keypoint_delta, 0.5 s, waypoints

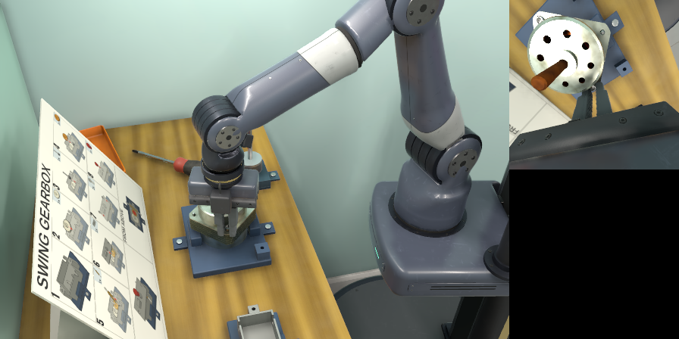R -57 707 701, 1 100 1, 99 0 -11, 10. Base. Camera 791, -1 63 77, 100 1 0

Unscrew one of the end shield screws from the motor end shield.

R504501501493499471507499529 B500500500
